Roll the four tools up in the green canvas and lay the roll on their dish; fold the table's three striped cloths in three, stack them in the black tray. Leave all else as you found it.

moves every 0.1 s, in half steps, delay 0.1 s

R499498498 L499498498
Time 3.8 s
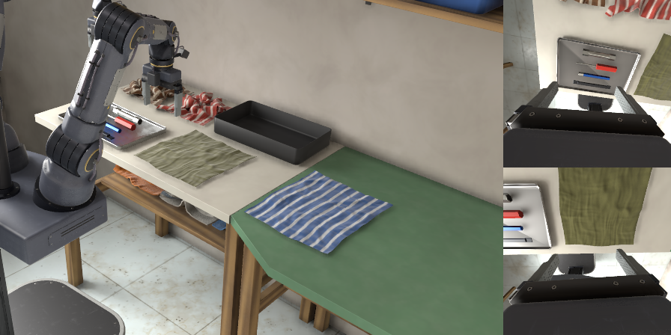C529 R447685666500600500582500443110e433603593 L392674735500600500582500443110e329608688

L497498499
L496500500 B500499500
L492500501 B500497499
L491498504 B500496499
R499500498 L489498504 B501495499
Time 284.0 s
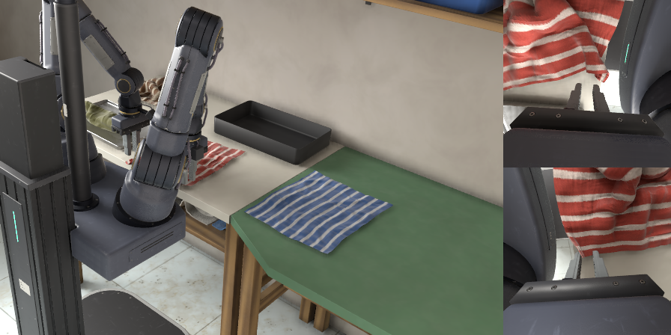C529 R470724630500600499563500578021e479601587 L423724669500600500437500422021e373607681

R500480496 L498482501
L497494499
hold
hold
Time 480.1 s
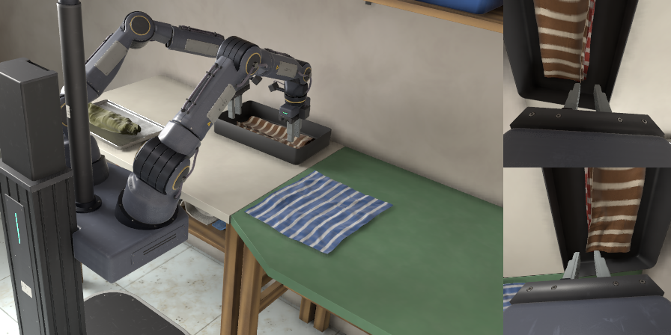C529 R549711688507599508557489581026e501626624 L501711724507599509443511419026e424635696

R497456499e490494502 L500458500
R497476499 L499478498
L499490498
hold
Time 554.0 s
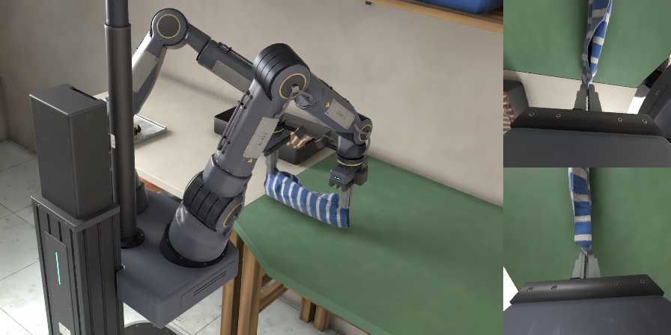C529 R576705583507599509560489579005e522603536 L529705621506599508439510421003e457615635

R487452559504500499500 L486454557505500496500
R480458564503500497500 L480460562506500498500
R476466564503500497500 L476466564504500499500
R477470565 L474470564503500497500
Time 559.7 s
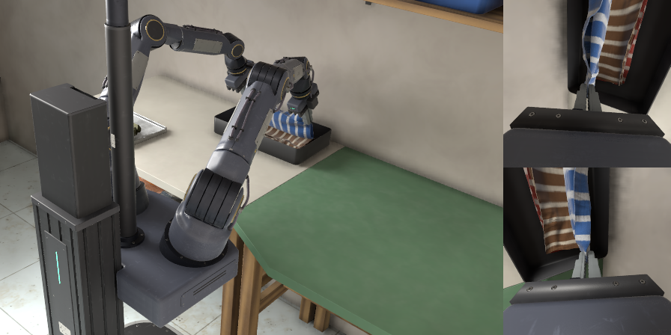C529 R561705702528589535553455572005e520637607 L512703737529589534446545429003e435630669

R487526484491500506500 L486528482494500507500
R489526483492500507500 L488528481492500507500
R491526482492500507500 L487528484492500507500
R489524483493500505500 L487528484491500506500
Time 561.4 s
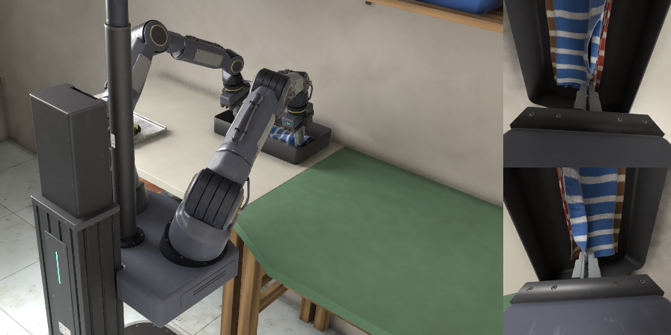C529 R555720695517596522558472577004e523642609 L505719730518596521442528423003e437634672

R510492503 L510494503
R512494504 L512494504
R514498503 L512498502
R509502501 L509502501
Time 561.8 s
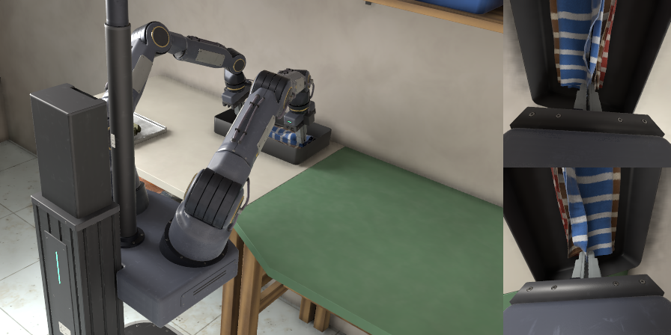C529 R557719696518596521558472577005e523643610 L507719731518596521442528423003e438635672

R504504499 L506504498
R498504494 L500502496
R498502494 L498502494
R498500494
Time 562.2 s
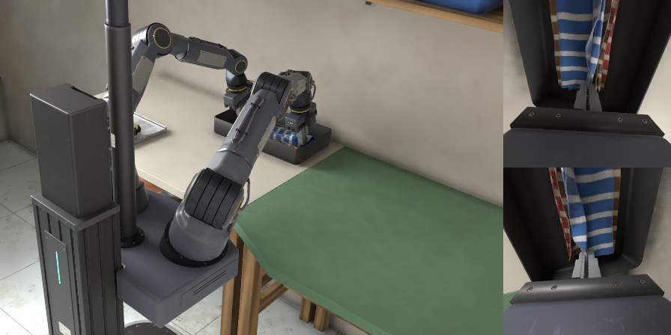C529 R558720696518596521558472577005e523644611 L508720730518596521442528423003e439636672

L497500497
hold
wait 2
R499498498501500502511 L501498497500500500513
hold
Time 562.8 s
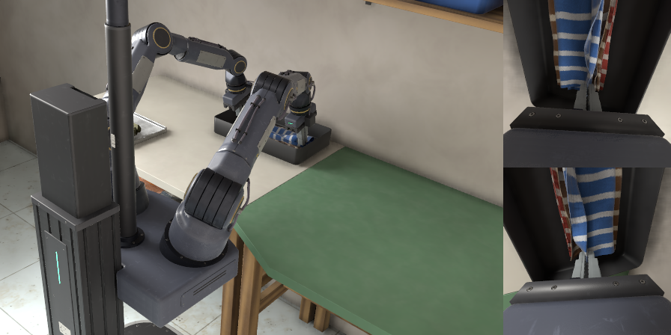C529 R558720695518596521558472577005e523644610 L508720730518596521442528423003e439636672

hold
hold
R499498496496500501500 L499498496497500503500
R498498494493500505500 L496496495494500507500
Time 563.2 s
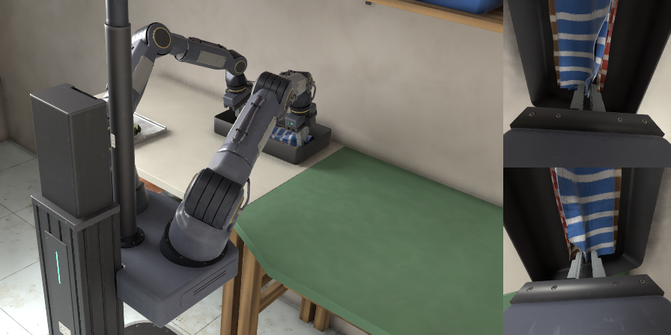C529 R558720695517596521558473576016e524644610 L508720730518596521442528423016e439636672

R494498490494500507500 L494496491494500507500
R487498484492500507500 L490498487493500505500
R484496481492500507500 L489498483491500506500
R482498477490500508500 L486498482490500508500
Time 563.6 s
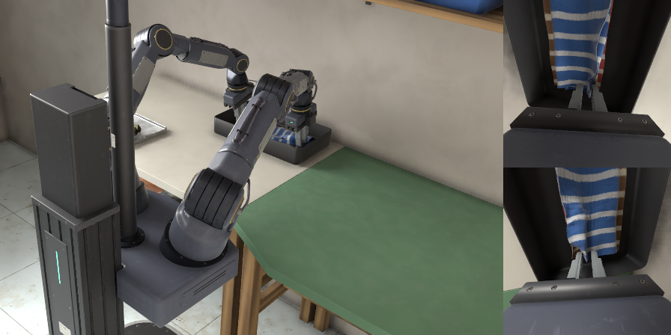C529 R556720694513598517559479578016e524646611 L507720729514598517441522422016e440637673

R484498476490500508500 L486498482490500508500
R484500476491500506500 L486498482492500507500
R485498478493500505500 L486496482493500505500
R486494480 L489492483495500504500
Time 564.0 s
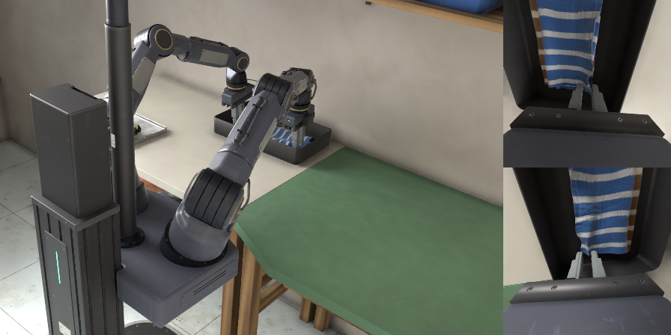C529 R553720690508599510560487579016e524645610 L504720726508599510440513421016e441637673

R490484485 L490486487
R491476488498500501504 L493476488500500500504
R494460491 L494460491
R498446494500500500512 L499446496500500500512
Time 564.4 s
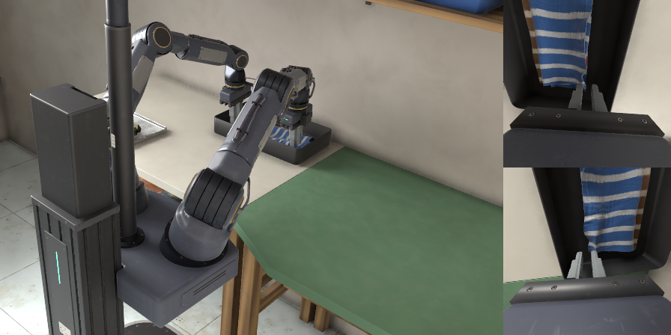C529 R550717687507599508560490579016e524641609 L502717723507599508440511421016e439635672

R502436499 L502436499
R503434501500500500524 L503432501500500500522
R502442499 L502442499
R499452498 L499452498
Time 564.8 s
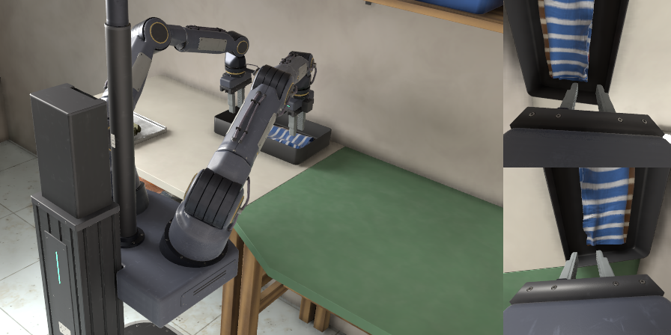C529 R550705687506599508560490579040e523639607 L502705723507599508440511421041e438631669

R499472498 L499472498
hold
L501500497
hold
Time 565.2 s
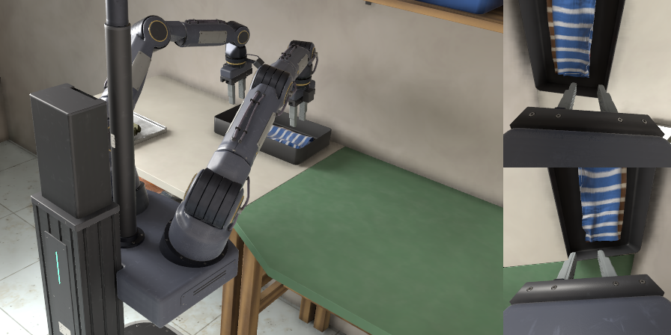C529 R550699687506599508560490579040e523639607 L502699723507599508440511421040e438630668

R498498494500500500503 L498496494500500500503
R493492483 L492492486
R487486468500500500508e492460475 L486486475501500502508
R481478452501502502500e489444461 L481478463499502503500e474478489
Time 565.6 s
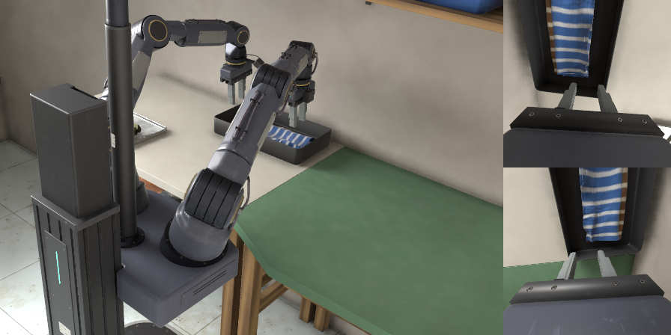C529 R550698686506600507560490579040e522637606 L502698722507599508440510421040e437629668

R475476439499502503515 L474474452498502501507
R472474429498502501500 L466474442498502501500
R471474421498504501505 L463474435499502503506
R472476419499504503500 L462476433497502503500
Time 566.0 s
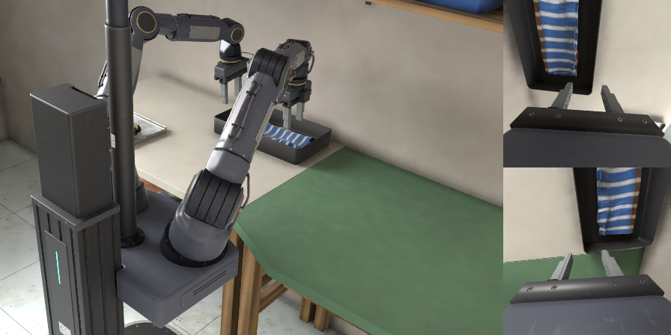C529 R545694674506600507561491578055e520623595 L496694713506600507439509422055e430622663

R472478414497502503505 L462476431497502503504
R471480417 L462480431497502503500
R471480417497500503505 L461482429497502503505
R475482415495500504500 L461482429494500502500
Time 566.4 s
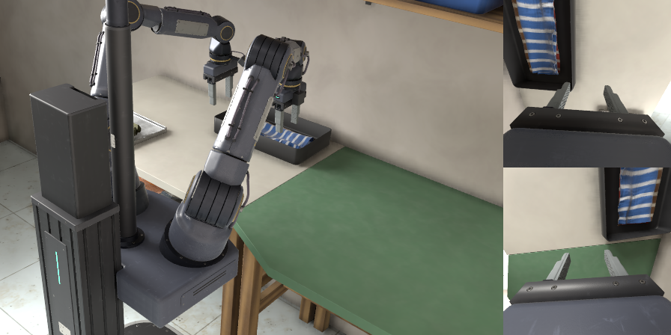C529 R539689657504600506563493577065e518611580 L488689699504600506437507422065e421613655

R477484415494500502504 L461484429494500502504
R476486413494500502500 L458486426495500504500
R477488416497500503503 L460486428497500503503
R480490422497500503500 L464488432497500503500
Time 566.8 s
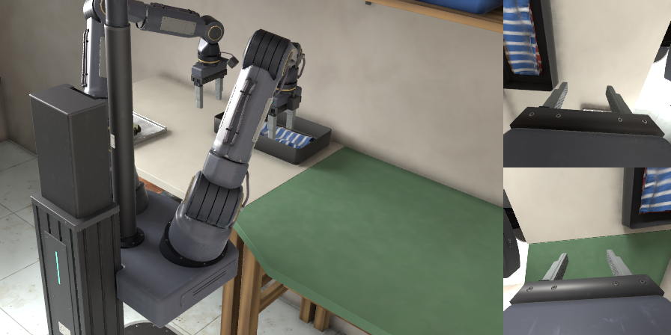C529 R534686639502600503563496578074e517604564 L479686684502600503437503422074e412608646

R482490428 L467490440
R484492439496500501500 L471492449
R490494452496500501503 L475494460498500501503
R492496464 L482496471496500501500
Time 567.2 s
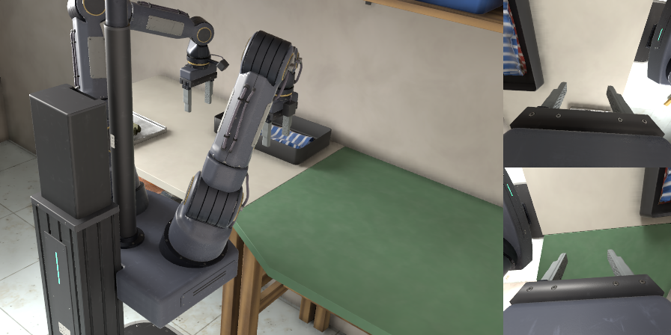C529 R530684624501600502563498578077e516601550 L472684672501600502437502422077e404604638

R494498474 L487496479
R495498487
R498498494 L498498494
hold
